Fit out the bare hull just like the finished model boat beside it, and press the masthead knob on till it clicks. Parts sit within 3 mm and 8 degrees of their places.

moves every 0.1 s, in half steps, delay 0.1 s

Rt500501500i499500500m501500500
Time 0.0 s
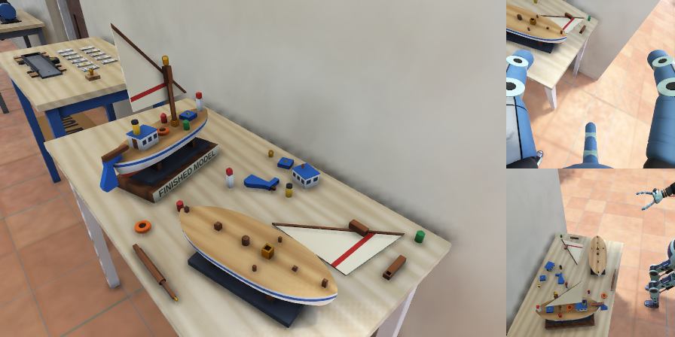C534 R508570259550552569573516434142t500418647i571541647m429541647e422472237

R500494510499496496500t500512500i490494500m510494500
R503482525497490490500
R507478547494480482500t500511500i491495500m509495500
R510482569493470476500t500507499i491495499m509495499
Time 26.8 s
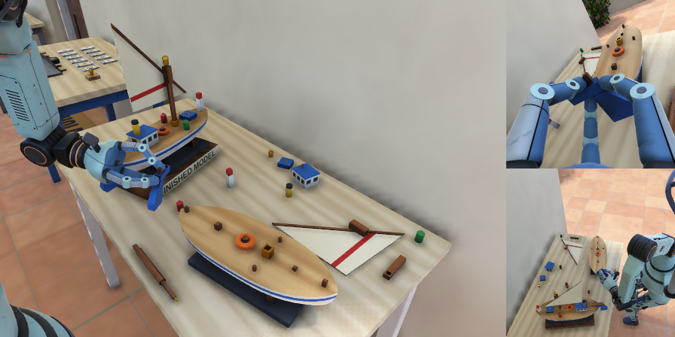C534 R446606400598516485479584449019t500485647i517510647m484509648e400513386

R452584532506462481500
R470586527505470487500
R486576515504482492500
R495558506502490496500
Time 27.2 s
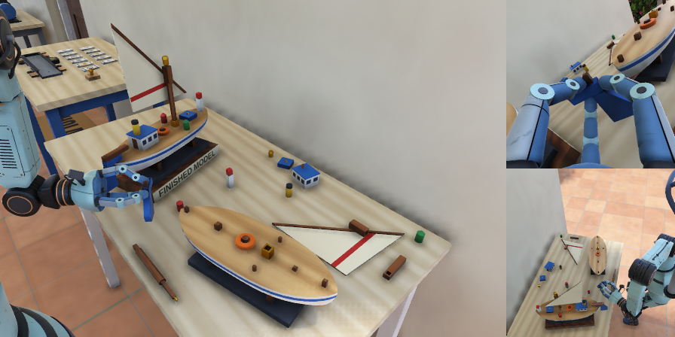C534 R436622408599501514506586450019t500485647i517510647m484509648e387535394

R498532501
hold
hold
hold
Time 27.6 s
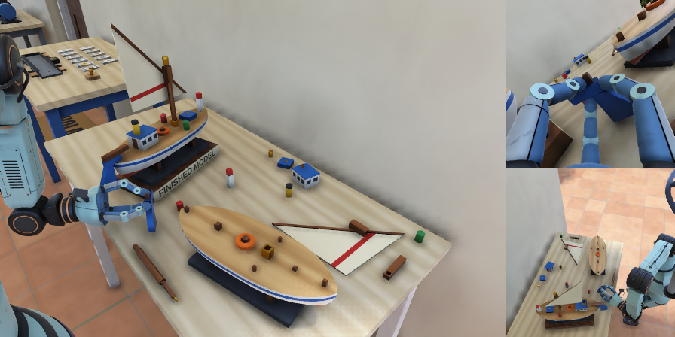C534 R435631409598499518510587451019t500485647i517510647m484509648e385544396

R500508497510500503500
R502514496518500504500
R500514497512500503500
R500512500
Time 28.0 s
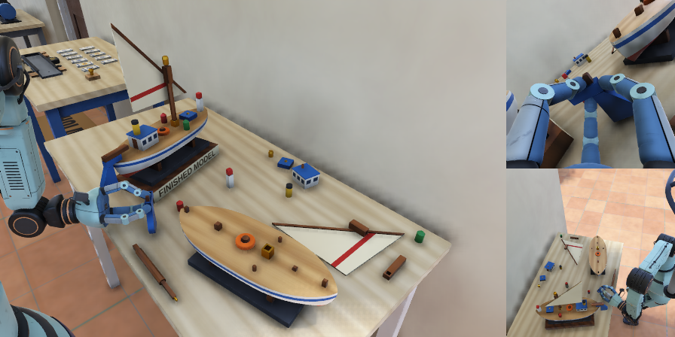C534 R435632408598500518508590457019t500485647i517510647m484509648e385545397

R500510500
hold
Rt500500499i500499500m503498499
Rm505498498
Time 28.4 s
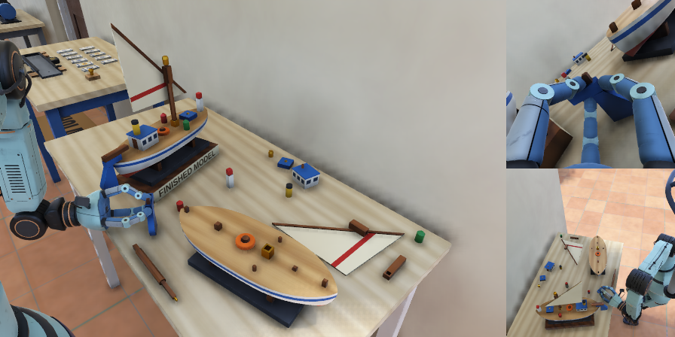C534 R435634408598500518508591458019t500485647i517510646m485509647e385547397

R500502500i499498500m507497497
Ri497498500m509497497
Rt500503498i495499499m510497496
Rt500505498i493499499m510497496
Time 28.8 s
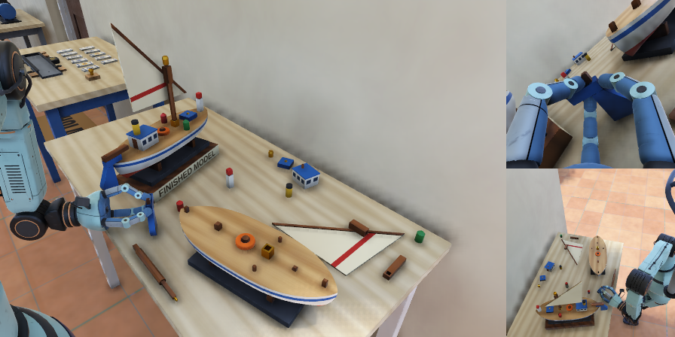C534 R435634408598500518507591458020t500483647i519509647m485508647e385547397

hold
R500502500
hold
Rt500501500i498501498m501499499
